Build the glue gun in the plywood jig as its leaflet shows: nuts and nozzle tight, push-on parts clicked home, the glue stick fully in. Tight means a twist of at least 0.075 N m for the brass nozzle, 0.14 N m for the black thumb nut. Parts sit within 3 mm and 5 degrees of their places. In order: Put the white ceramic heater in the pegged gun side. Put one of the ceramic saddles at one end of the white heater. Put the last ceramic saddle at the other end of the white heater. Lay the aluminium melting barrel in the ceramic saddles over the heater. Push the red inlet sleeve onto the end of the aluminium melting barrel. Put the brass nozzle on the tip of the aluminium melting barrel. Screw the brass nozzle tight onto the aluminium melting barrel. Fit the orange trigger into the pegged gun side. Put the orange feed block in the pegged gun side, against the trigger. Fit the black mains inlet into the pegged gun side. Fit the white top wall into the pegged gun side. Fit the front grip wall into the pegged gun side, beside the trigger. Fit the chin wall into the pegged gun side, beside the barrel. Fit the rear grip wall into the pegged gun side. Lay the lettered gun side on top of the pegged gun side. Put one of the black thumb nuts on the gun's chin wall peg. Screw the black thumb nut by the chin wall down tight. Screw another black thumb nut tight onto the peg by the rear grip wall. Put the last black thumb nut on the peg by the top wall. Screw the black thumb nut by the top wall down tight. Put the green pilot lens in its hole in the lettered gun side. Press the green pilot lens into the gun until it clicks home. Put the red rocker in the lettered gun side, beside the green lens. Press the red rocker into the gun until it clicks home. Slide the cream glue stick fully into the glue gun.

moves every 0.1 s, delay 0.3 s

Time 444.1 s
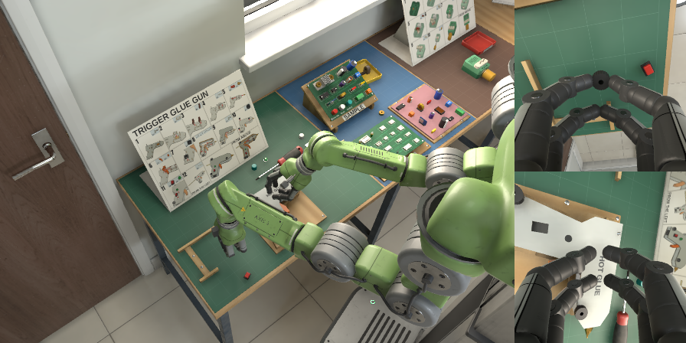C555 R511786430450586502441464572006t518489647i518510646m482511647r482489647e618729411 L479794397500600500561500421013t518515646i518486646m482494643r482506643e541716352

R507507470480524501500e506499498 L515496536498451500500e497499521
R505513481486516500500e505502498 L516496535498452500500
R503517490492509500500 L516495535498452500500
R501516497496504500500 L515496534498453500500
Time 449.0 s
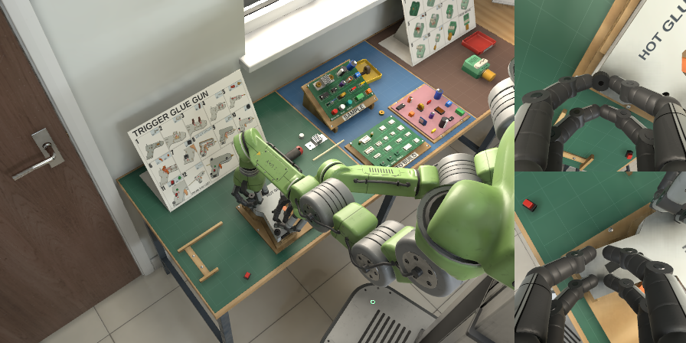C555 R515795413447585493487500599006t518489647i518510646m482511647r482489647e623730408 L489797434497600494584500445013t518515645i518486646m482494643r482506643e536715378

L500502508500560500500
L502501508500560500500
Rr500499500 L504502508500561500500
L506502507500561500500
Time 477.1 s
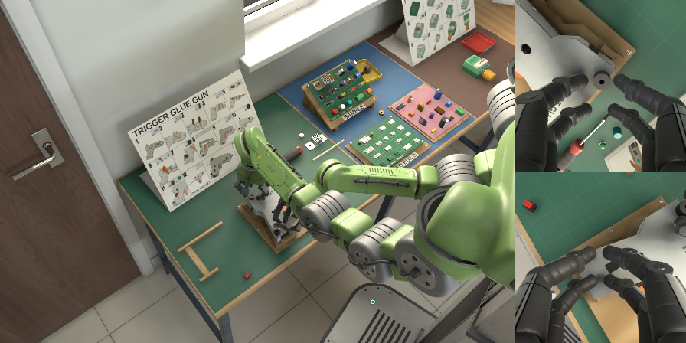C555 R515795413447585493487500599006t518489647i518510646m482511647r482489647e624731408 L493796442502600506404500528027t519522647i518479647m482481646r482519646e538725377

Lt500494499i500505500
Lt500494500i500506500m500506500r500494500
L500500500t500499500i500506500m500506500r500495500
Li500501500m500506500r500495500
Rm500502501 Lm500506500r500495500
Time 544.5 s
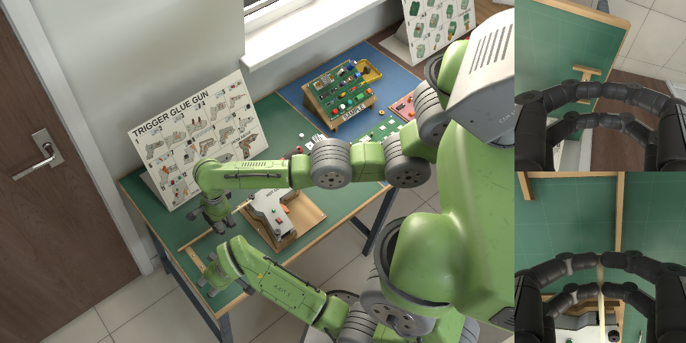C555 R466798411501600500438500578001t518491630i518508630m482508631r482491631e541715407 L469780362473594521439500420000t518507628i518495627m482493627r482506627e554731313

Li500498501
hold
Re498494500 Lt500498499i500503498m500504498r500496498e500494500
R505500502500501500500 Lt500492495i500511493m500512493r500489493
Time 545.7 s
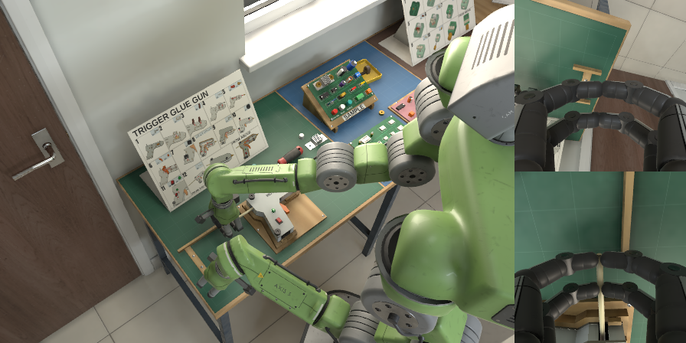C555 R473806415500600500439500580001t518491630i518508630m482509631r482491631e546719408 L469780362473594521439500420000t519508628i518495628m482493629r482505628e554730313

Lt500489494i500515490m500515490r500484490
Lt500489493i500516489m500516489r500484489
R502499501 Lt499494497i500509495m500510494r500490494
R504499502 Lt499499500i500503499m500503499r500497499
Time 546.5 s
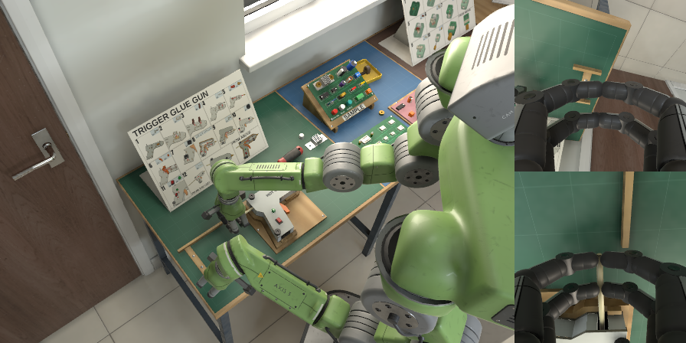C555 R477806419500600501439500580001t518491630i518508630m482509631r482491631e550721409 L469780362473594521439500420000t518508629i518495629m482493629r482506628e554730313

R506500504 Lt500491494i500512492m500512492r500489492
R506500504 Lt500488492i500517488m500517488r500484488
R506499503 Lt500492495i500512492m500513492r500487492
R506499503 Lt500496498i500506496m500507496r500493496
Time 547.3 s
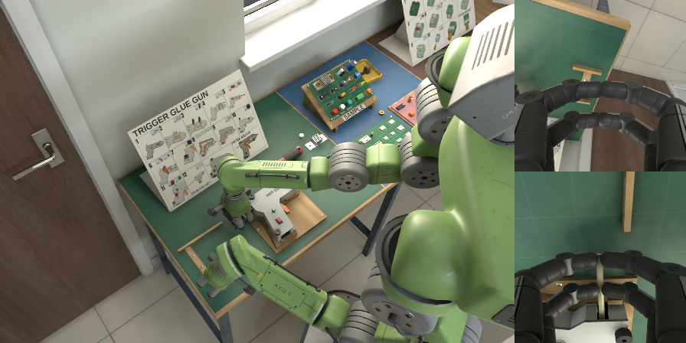C555 R481806422500600501439500579001t518491630i518508630m482509631r482491631e554721410 L469780362473594521439500420000t519507629i518495628m482493628r482506628e554730313

R505499503 Lt500494497i500507495m500508495r500492495
R505500504 Lt500489494i500515490m500515490r500485490
R506500504 Lt500488493i500516489m500516488r500484488
R506499503 Lt500494497i500510495m500510494r500490494
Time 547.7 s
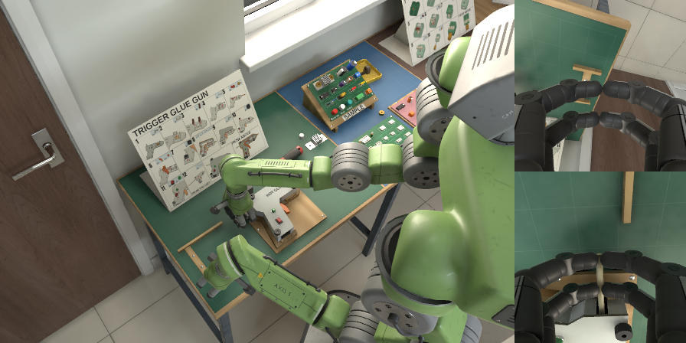C555 R482806423500600501439500580001t518491630i518508630m482509631r482491631e555722410 L469780362473594521439500420000t519509629i518494629m482492629r482507629e554730313

R505499503 Lt499499500i500504499m500504498r500496498
R505500504t500505497m500487491 Lt499503501i500498501m500499501r500501501
R505500504
R505499503500499499500 Lt500501500
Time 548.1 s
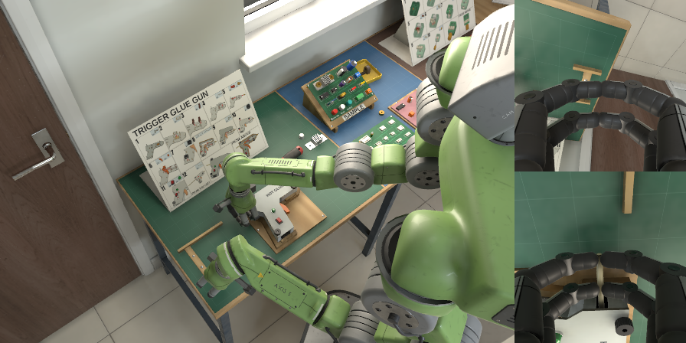C555 R484806424500600501439500579001t518491630i518508630m482509631r482491631e557722410 L469780362473594521439500420000t519506628i518496628m482493628r482506628e554730313

R504499502 Lt500497499i500503498m500504498r500496498
R503500501500500500500 Lt500492495i500511492m500511492r500489492
Lt500488492i500516488m500516487r500484487
R501499500 Lt500492495i500512492m500513491r500488491
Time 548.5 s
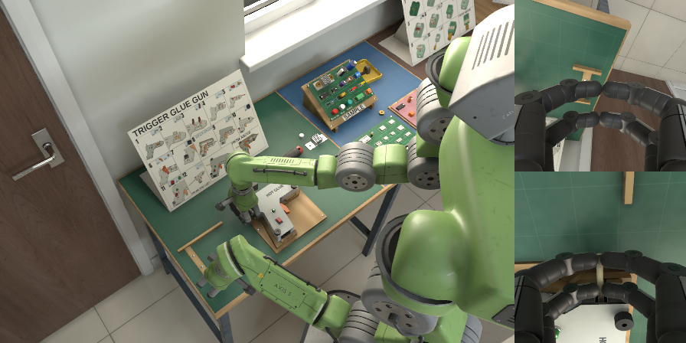C555 R486806426501600501439500579001t518491630i518508630m482508631r482491631e558722410 L469780362473594521439500420000t518509629i518494629m482493629r482506629e554730313

Rm500488492 Lt500497499i500506497m500506497r500494497
Rt500502499i500494497m500494497r500506497 Lt500502501i500500501m500500501r500501501
Rt500499500i500500501m500499500r500501500 Lt500503502i500498502m500497502r500503502
R500498500i500501500m500501500r500499500 Li500498501r500502501
Rt500498500i500502500m500502500r500498500 Lt501501500r500501500
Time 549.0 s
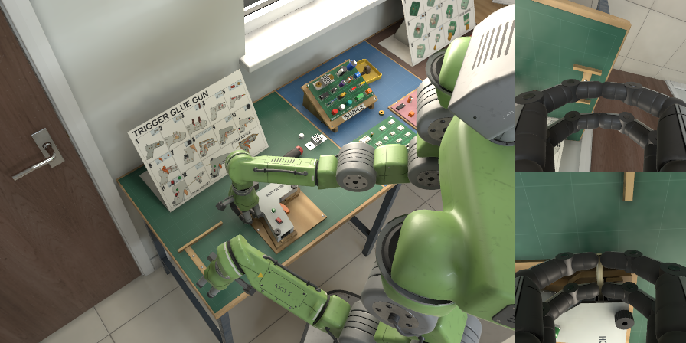C555 R486806426501600501439500579001t518491630i518508631m482509631r482491631e559722410 L469780362473594521439500420000t518507629i518495628m482494628r482506628e554730313

Rt500497500i500503500m500503500r500497500 Lt501495496i500508495m500508495r500492495
Rt500495500i500506500m500506500r500495500 Lt500489493i500515490m500516490r500485490
R497500496 Lt500488493i500516489m500516489r500484489
R489500490 Lt500494497i500509494m500510494r500490494
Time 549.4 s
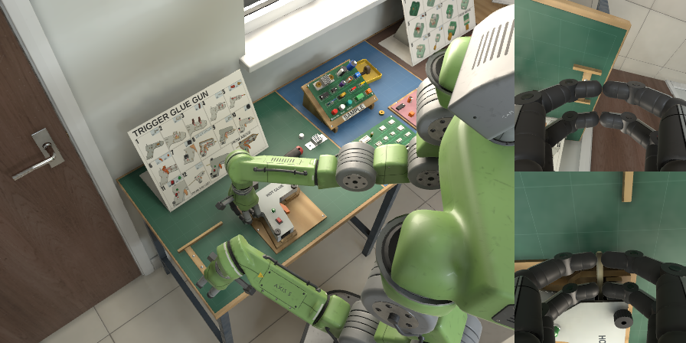C555 R486805426501600501439500579005t518489630i518510631m482510631r482489631e559722411 L469780362473594521439500420000t519508629i518495628m482493628r482506628e554730313

R483500486500499501500 Lt500499499i500503498m500504498r500495498
R481500484t500502501i500499500m500499500r500501500 Lt500503501i500498501m500499501r500501501
R483500485t500506501i500495500m500495500r500505500
R485499487499500501500 Li500498501
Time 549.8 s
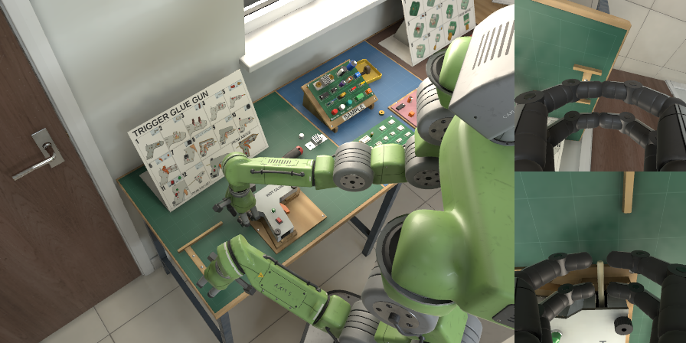C555 R483806423501600501439500579014t518485630i518515631m482515631r482486631e556722410 L469779362473594521439500420000t519506628i518496628m482494628r482506628e554730313

R491500492t500504500i500495500m500495500r500505500 Lt500498499i500503498m500504498r500496498
R497500497t500504500i500495500m500495500r500505500 Lt500492496i500511493m500511493r500489493
R502501501t500504500i500495500m500495500r500505500 Lt500488492i500516488m500517488r500483488
R504501502t500504500i500495500m500495500r500504500 Lt500492495i500512492m500513491r500487491
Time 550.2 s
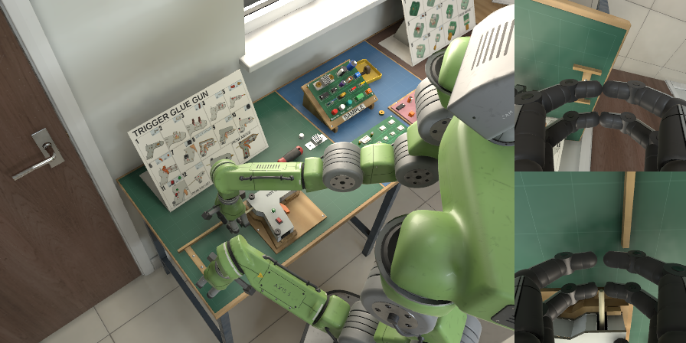C555 R476806418500600500438500579004t518490631i518511631m482511631r482490631e550720409 L469780362473594521439500420000t519509629i518494629m482492629r482507629e554730313

Rt500501498i500497498m500497498r500503498 Lt500497499i500506497m500507496r500493496
Rt500502498i500495497m500495497r500505497 Lt500502501i500500501m500500501r500500501
R501499500t500503498 Lt500503501i500497501m500498501r500502501
Lr500502501
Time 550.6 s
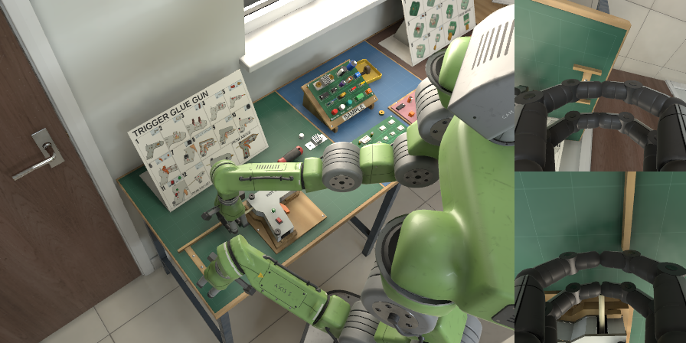C555 R476807418500600500438500579000t518494631i518507632m482507632r482494632e549720409 L469780362473594521439500420000t519507628i518496628m482494628r482505628e554730313

Li500499500r500500499
R502499501 Lt500494497i500508495m500508495r500492495
R504499502 Lt500489493i500516489m500515489r500485489
R505499503t500502499m500496498 Lt500489493i500516489m500516489r500485489
R504499503r500504498 Lt500494497i500509495m500509494r500491495
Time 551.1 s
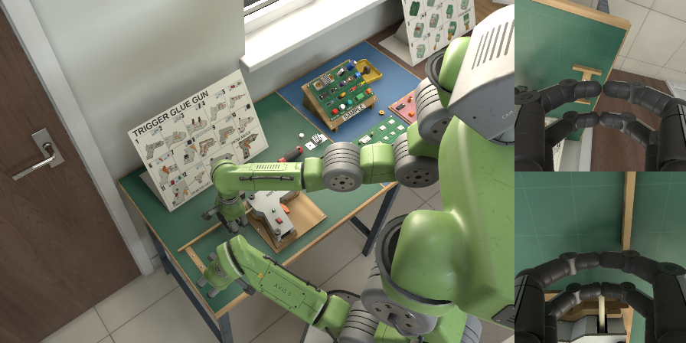C555 R476806418500600500438500579000t518494631i518506631m482506631r482494631e549720409 L469780362473594521439500420000t519509629i518493629m482492629r482507629e554730313

R504499502i500497498 Lt500499500i500503499m500503499r500497499
R505500502t500501498 Lt499503502i500498502m500498502r500502502
R505500503m500497498 Lm500498501
R504499503r500503498 Lr500502501
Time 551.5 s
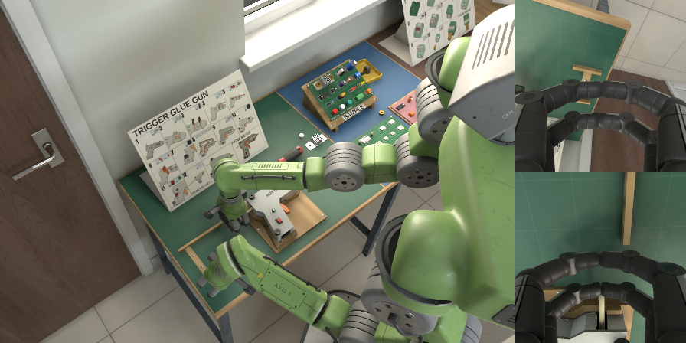C555 R478806419500600500438500579000t518494631i518506631m482506631r482494631e551721409 L469780362473594521439500420000t519507628i518496628m482494628r482505627e554730313

R504499503 Lt500497499i500504498m500503498r500497498
R505500503 Lt500491494i500512492m500512492r500489492
R504500502 Lt500488492i500517488m500517488r500483488
Lt500492494i500512491m500513491r500487491
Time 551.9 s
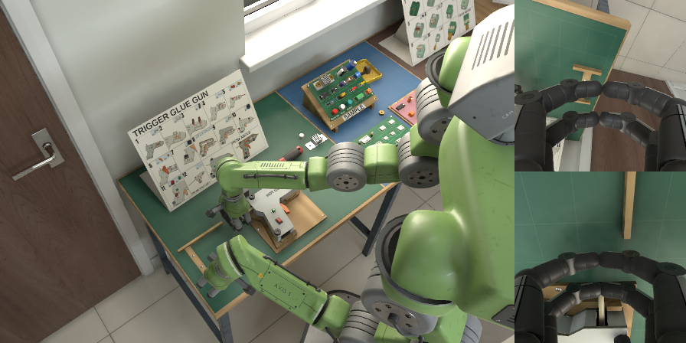C555 R479806420500600500438500579000t518493630i518506630m482506631r482494631e553721410 L469780362473594521439500420000t518509630i518494629m482492629r482507629e554730313

Rm500498498r500502498 Lt501496498i500506496m500507496r500493496
Rm500499498 Lt501501501i500499500m500500501r500500501
Rr500501498 Lt500503501i500497501m500497502r500503502
Rm500499499r500501499 Lm500498501
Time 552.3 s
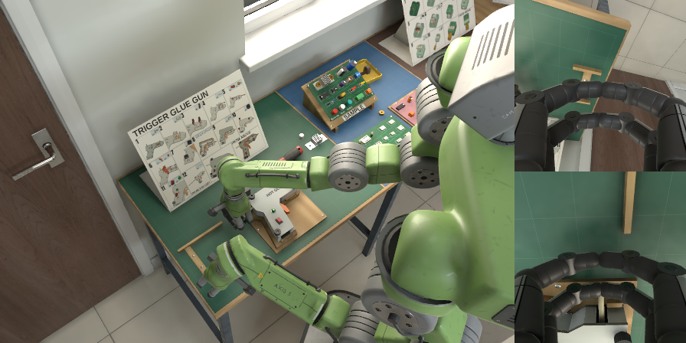C555 R480806421500600500438500579000t518493630i518506630m482506630r482495630e553721410 L469780362473594521439500420000t518507628i518496628m482494627r482505627e554730313

Lt500501500r500501500
R501499500t500501499r500500499 Lt500495497i500507496m500507496r500493496
R501499501m500500499 Lt500489494i500515490m500515490r500485490
R502499502i500498498 Lt500488493i500517489m500517489r500483489
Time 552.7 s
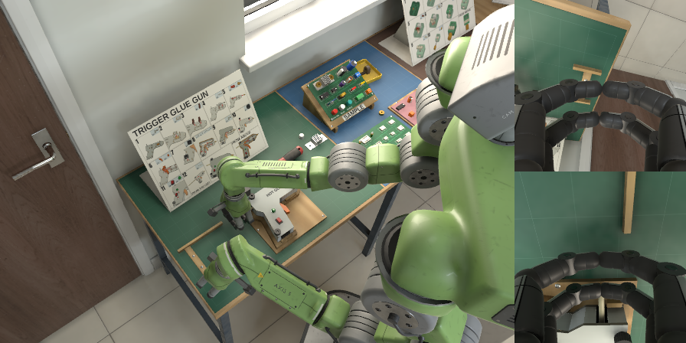C555 R480806421500600500438500579000t518493630i518506630m482506629r482494629e553721410 L469780362473594521439500420000t518509629i518493629m482492629r482507629e554730313

R502500502500501500500 Lt500493496i500511493m500512493r500488493
Ri500498499 Lt500498499i500505497m500505497r500495497
R501499500 Lt500502501i500499501m500499501r500501501
Rm500499500r500501500 Lt500503501i500498501m500498501r500502501
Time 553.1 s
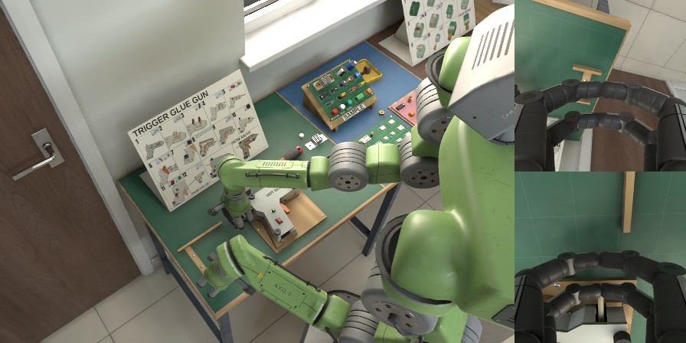C555 R480806421500600500438500579000t518493630i518506630m482507629r482494629e554721410 L469780362473594521439500420000t518506628i518495628m482494628r482505627e554730313

Lr500502501
Lt500500499i500501499m500501499r500499499
Lt500493496i500509494m500509494r500491494
R500500499 Lr500492494
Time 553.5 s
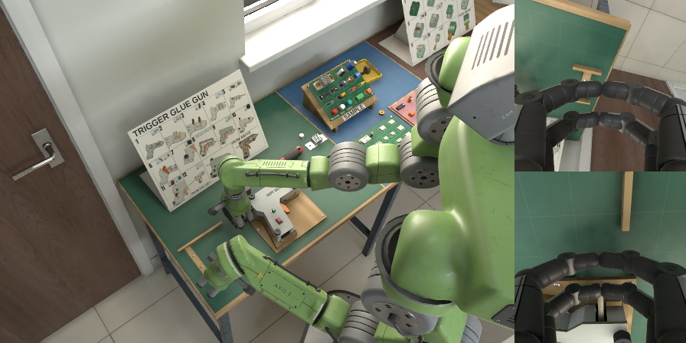C555 R480806422500600500439500579000t518493630i518506630m482507629r482493629e553721410 L469780362473594521439500420000t518509629i518494629m482492629r482507629e554730313

R497500497m500498500 Lt500505501i500495500m500495500r500505500
R493498494m500498499r500502499 Lt500521504i500477504m500478504r500523504
R491495492m500498499 Lt500526505i500469505m500470505r500531505
R490489493m500498499 Lt500521503i500476503
R491481494 Li500488501m500488501r500512501
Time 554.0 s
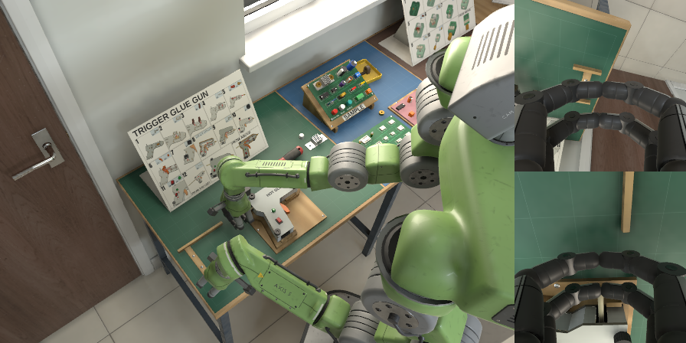C555 R479806421500600500439500579000t518493630i518506630m482507630r482493629e552721410 L469780362473594521439500420001t518510629i518493627m482491628r482508627e554730313

R491472496500500500500t500500499i500499499m500499500r500501500 Lt500503500m500497500r500503500
R490466496t500491502i500509501m500509502r500491502 Lt500499499i500499500
R489463496t500479503i500522502m500522503r500478503 Lm500501500r500499500
R489463496t500476502i500527502m500526502r500473502 Li500501500
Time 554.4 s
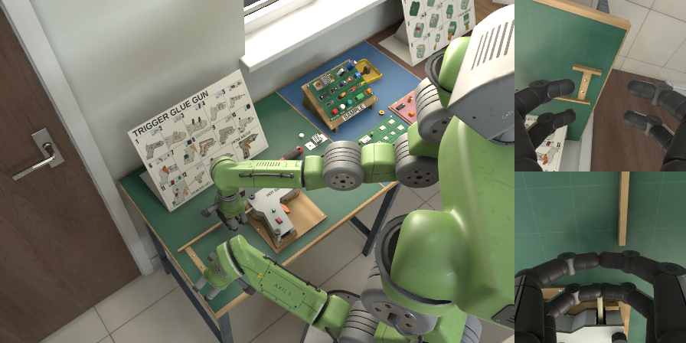C555 R475801418500600500439500579000t518493630i518506630m482507630r482493629e549718409 L469780362473594521439500420053t518536633i518466632m482465632r482535632e554730313

R490466496
R492472497i500510500r500490500 Lm500501500r500499500
R495479497r500497500 Lt500499500
R498489499m500501500 Lm500502500r500498500
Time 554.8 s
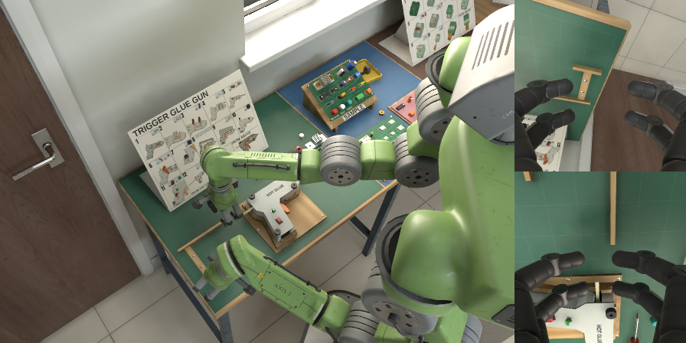C555 R470786417500600500439500579042t518470632i518528632m482528633r482471632e546711408 L469780362473594521439500420052t518534632i518466632m482465632r482535632e554730313

Rr500501500 Lr500499500
Rm500499500
Rt500501500i500499500
hold
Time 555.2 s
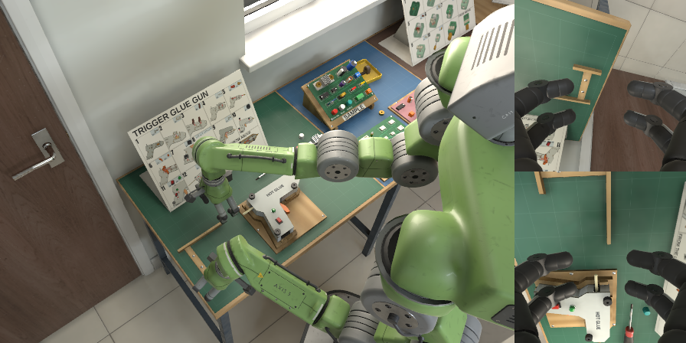C555 R468779416500600500439500579052t518466632i518534632m482534632r482466632e545708408 L469780362473594521439500420051t518533632i518466632m482466632r482534632e554730313

hold
hold
hold
hold
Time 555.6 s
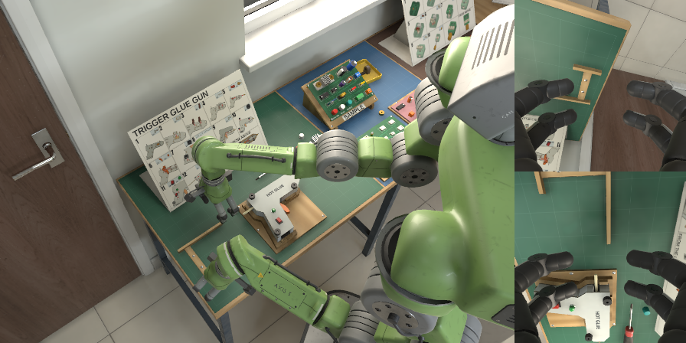C555 R468779416500600500439500579050t518467632i518533632m482534632r482467632e544708408 L469780362473594521439500420050t518533632i518466632m482467632r482533632e554730313

hold
hold
hold
hold
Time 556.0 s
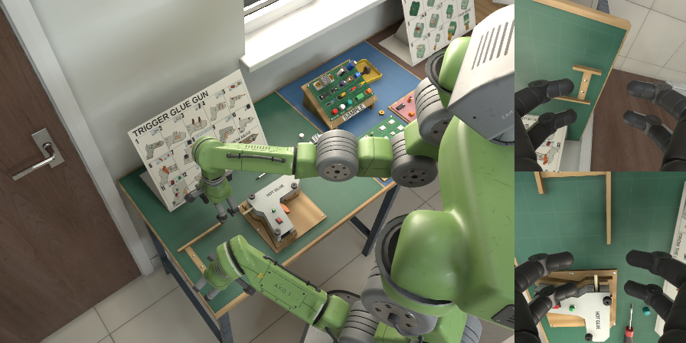C555 R468779416500600500439500579050t518467632i518533632m482533632r482467632e544708408 L469780362473594521439500420050t518533632i518466632m482467632r482533632e554730313

done
